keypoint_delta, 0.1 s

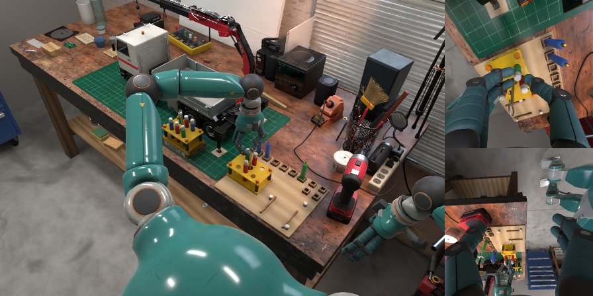R 341 746 478, -25 94 22, -67 0 -74, 110, tips 0 -64 146, 12 63 147, -12 63 147. L 88 798 847, 2 100 0, 93 -2 38, 16, tips 0 17 146, 12 -16 147, -12 -16 147. Base. Camera 1735, 0 69 73, 100 0 0

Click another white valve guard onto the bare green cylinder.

R500500500503500503497500497t500500500i500500500m500500500 L506456495504500501496499497t500501500i500499500m500500500 B500500500
